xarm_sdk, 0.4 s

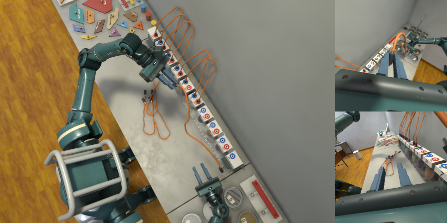R 446 -150 223, 8 99 -15, 100 -8 0, 30. L 461 161 547, 40 -79 -47, -89 -45 0, 12. Base. Camera 235 -139 1429, 17 23 -96, 88 -48 4
right.set_servo_cartesian([446.0, -150.0, 223.4, -178.8, -81.6, 84.4])
right.set_gripper_position(235)
left.set_servo_cartesian([461.1, 160.8, 547.1, -179.7, -61.8, -63.6])
left.set_gripper_position(96)
base.move(0.0, 0.0, 0.0)

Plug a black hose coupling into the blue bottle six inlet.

right.set_servo_cartesian([445.7, -149.9, 223.5, -178.8, -81.6, 84.4])
left.set_servo_cartesian([461.2, 160.8, 547.5, -180.6, -61.8, -62.3])
left.set_gripper_position(0)
base.move(0.0, 0.1, 0.0)
